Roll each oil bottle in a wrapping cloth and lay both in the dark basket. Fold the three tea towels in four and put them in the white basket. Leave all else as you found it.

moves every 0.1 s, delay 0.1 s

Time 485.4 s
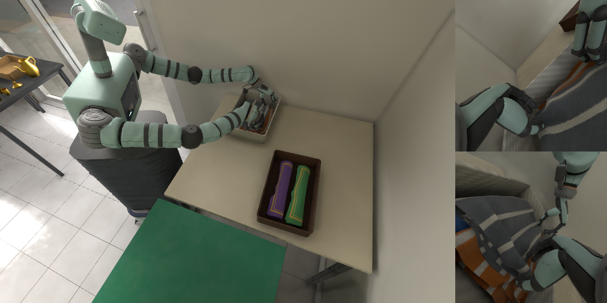C553 R530696446522598496541494591039t513513605i518565605m503565605e458639379 L546695484513599494407514533025t513479604i518442605m504442605e447658508

R497498497
R497498497 L499497499
hold
R497497498
R497493498 L498495499
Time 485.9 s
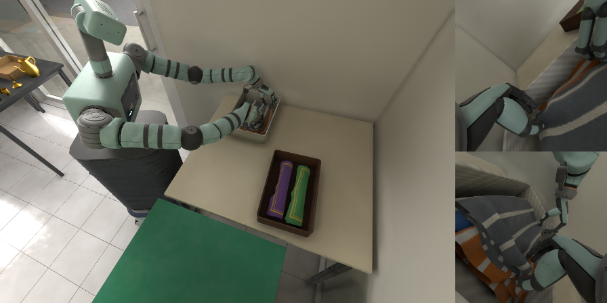C553 R530696445521598496541494591038t513514605i518565605m503564605e458638378 L547695484513599494407514533024t513479604i518443605m504442605e447658507

R498489499 L498490499
R497484499 L498485499500500499500
R496480499 L498483499
R496479498501502500500 L496482498500501499500
R494480497501504500500 L494481497500502499500
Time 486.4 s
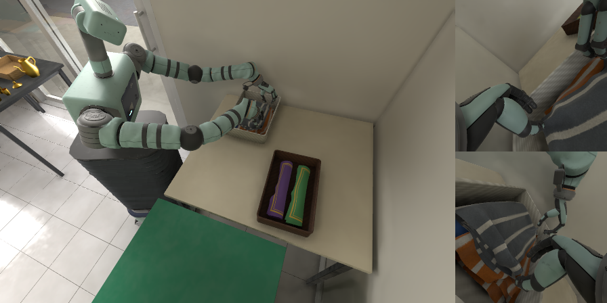C553 R529689444522598497541494591038t513514605i518565605m503564605e459635375 L547689484514599494407515534024t513479604i518443605m504442605e448657508

R491479495501504500500 L492480496500503499500
R487478495501504500500 L490479496500503498500
R484478494501505500500 L487477496500503498500
R482476492501505499500 L485476494500503499500
R480475491501504499500e499481480 L484475493500503499500
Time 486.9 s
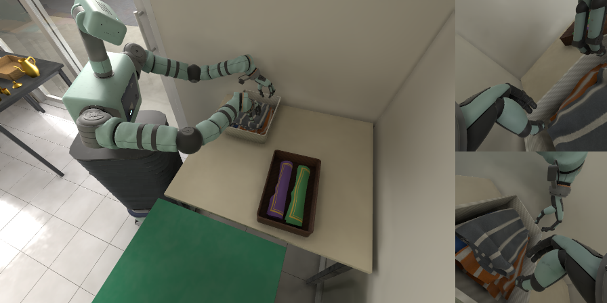C553 R523678442522597496549492587038t513514605i518565605m503564605e460628366 L542678482516598494409518539024t513479604i518443605m504442605e446658512

R480477491501504500500 L484475494500503499500
R487484495 L489483496
hold
hold
hold
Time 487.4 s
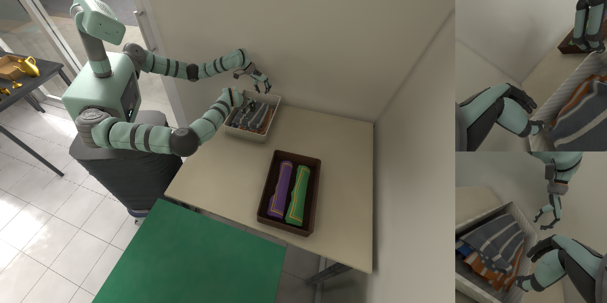C553 R517670439522597496553491584038t513514605i518565605m503564605e459620358 L537671480517598493411519541024t513479604i518443605m504442605e444659515

hold
hold
L498497499
hold
hold
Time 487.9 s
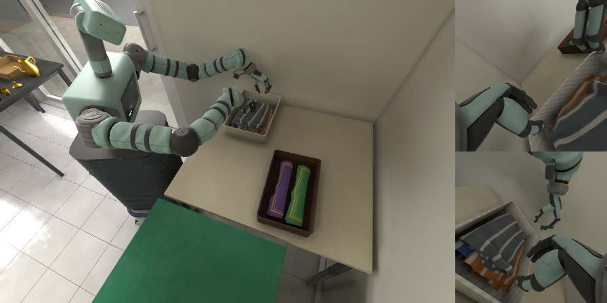C553 R517670439522597496553491584038t513514605i518565605m503564605e459620358 L537670480517598493411518541024t513479604i518443605m504442605e444659515

hold
R494496491501501501500 L493498499496494501500t500506500i500494500m500494500
R489494483502502502500 L487498499493488502500t500511500i500488500m500489500e492513498
R487493480503502502500 L484498499492486502500t500516500i500484500m500484500
R488494480503502501500 L484498499492486502500t500518500i500482500m500483500
R489494482503503501500 L485499499493486502500t500519500i500482500m500482500
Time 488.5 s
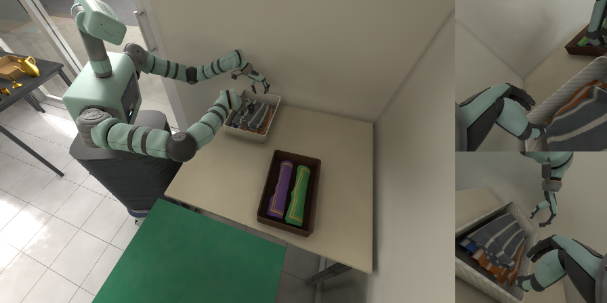C553 R514669434520598499555490583038t513514605i518565605m503564605e457619351 L533670480516598487405519526044t513489605i518432606m504432605e441663515

R489494483503503502500 L486500499493486502500t500516499i500486499m500484500
R490495483503502502500 L485500500492486502500t500510498i500492498
R490495483503502502500 L485499501492486502500
R490494484502502502500 L485499500493486502500
R490494484502502502500 L484500499493486503500t500501500i500497499
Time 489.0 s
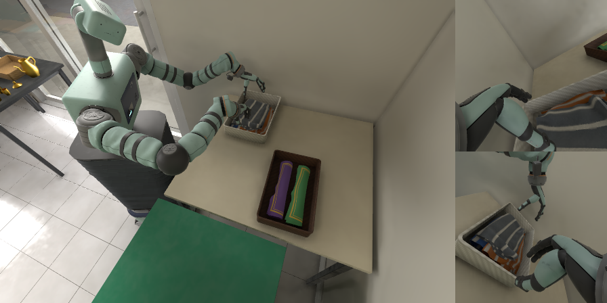C553 R508667425518598504559486580038t513514605i518565605m503564605e453618339 L525671480518596477402517497081t513510603i518414605m503411606e435671513

R491495485503502502500 L484500500492486503500
R491496486503502502500 L485500500492486502500
R491496486503503502500 L485500500493486502500
R491496487503503502500 L484500501493486502500
R492496488502502502500 L484501501493486502500
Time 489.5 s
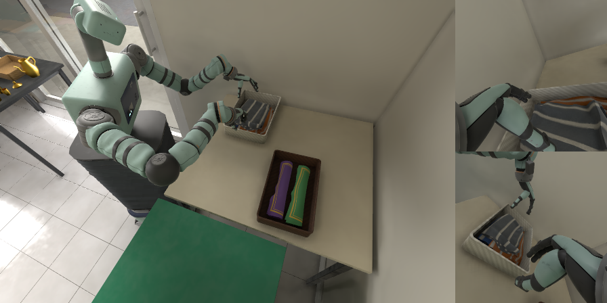C553 R504665417515599508563484576038t513514605i518565605m503564605e447617331 L517671479521593468406511469081t513511603i518412604m503410605e430678508

R492496488502502502500 L484501500493487502500
R493496489503502502500 L484501501492486503500
R493497489503502501500 L484501501493486502500e492507491
R493497489501502501500 L483502500494486499500e489508500
R493497490500502501500 L482502500495485496500e484510500
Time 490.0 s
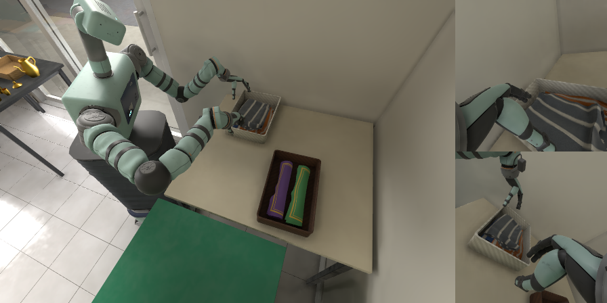C553 R500663410512598513567482572038t513514605i518565605m503564605e442616324 L509672480527588462417501444081t513511603i518412604m503410605e424683502

R493497492500502500500 L480504502496485495500e481511501
R494497491500502500500 L479506502496485495500e480510505
R494497491500502500500 L479508501496484495500e480509507
R494497492 L480509501496484495500e480508506
R494498493500501500500 L481511501496485495500e480508500
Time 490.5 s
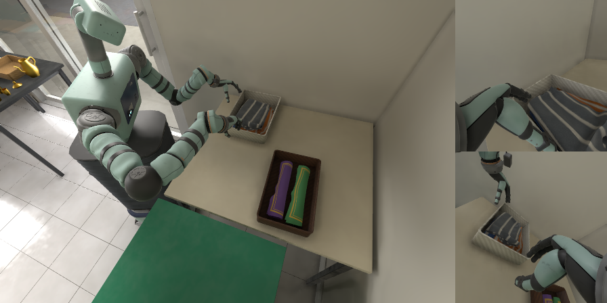C553 R497662405512598513570483570038t513514605i518565605m503564605e438615319 L499676480546582465438501422081t513511603i518412604m503410605e413689503

R495498493500502500500 L484512501496485495500
R496498495500502500500 L488512500496485495500e481509486
R497498496500502500500 L492514500496486495500e483507486
R497498496 L496518500497491496500e486504498
R498498497499501500500 L499522500499497497500e489502509
